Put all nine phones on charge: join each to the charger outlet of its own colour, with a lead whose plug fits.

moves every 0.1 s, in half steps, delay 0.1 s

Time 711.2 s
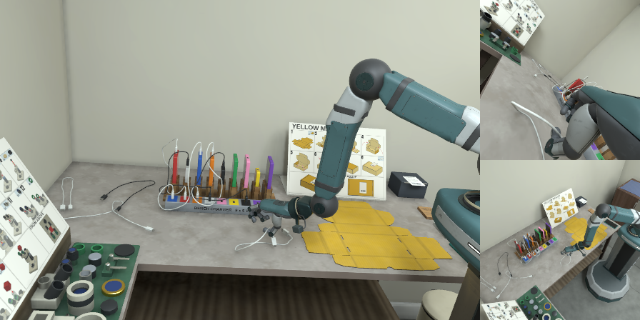C521 R532661524468592523423460550017t517524606i517570608m506543574e583537494

hold
hold
hold
R510494535493510496500
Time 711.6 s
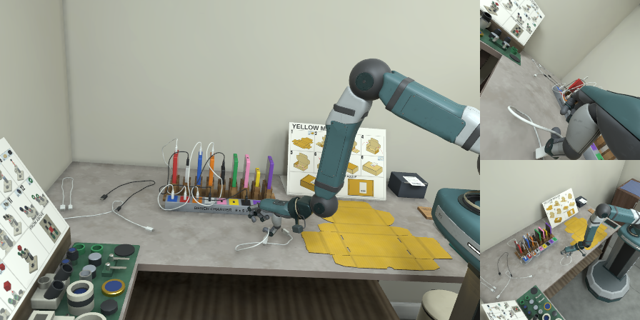C521 R532661524468592523423460550017t517524606i517570608m506543574e583537494

R523490570484522494500
R533490582480526495500
R536496581479526494500
R540498580481526493500
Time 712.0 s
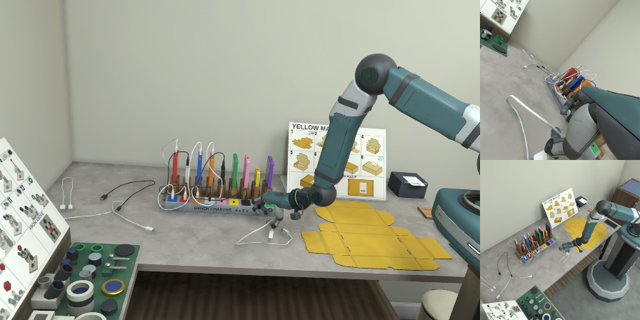C521 R536660536473595518429468563017t517524606i517570608m506544574e588533499

R545498581482526495500
R548498580482526497500
R550500577482526497500
R550510571482526497500
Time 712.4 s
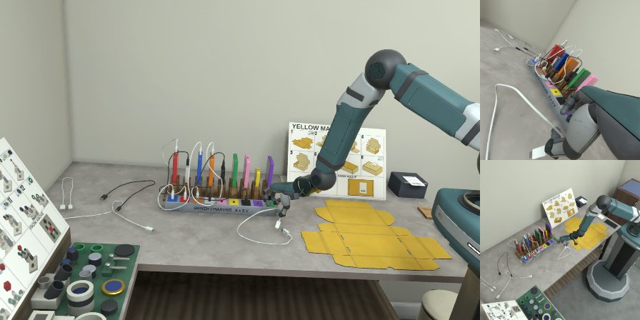C521 R545660552479597508442481580017t517524606i517570608m506543574e596531506

R545520562482524497500
R530534539484516496500
R513540517491508497500
R504526505496504499500
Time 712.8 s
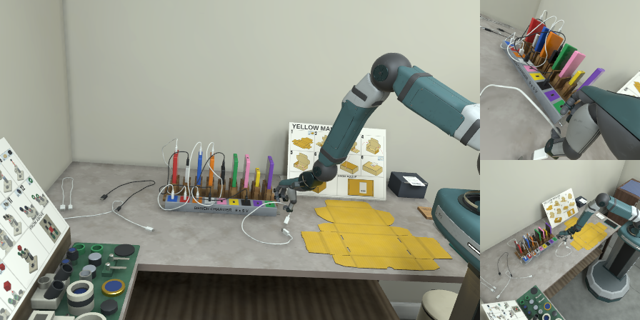C521 R554664564482598498456494590017t517524606i517570608m506543574e601534512

hold
hold
R502500499
hold
